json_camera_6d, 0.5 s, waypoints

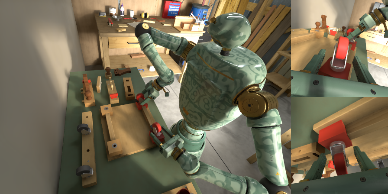R -22 12 852, -67 58 45, 10 68 -72, 66. L 64 176 698, -61 -55 56, 79 -35 51, 66. Base. Camera 671, 11 -73 -68
{"right": {"position": [-0.022, 0.012, 0.852], "rotation": [0.731, 0.441, 0.520, 0.105, 0.681, -0.725], "gripper": 0.066}, "left": {"position": [0.064, 0.176, 0.698], "rotation": [0.086, -0.756, -0.649, 0.786, -0.348, 0.510], "gripper": 0.066}, "base": [0.000, 0.000, 0.000]}

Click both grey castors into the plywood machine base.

{"right": {"position": [-0.019, -0.024, 0.808], "rotation": [0.728, 0.434, 0.531, 0.115, 0.686, -0.718], "gripper": 0.066}, "left": {"position": [0.073, 0.135, 0.641], "rotation": [0.110, -0.796, -0.595, 0.793, -0.291, 0.536], "gripper": 0.066}, "base": [0.000, 0.000, 0.000]}
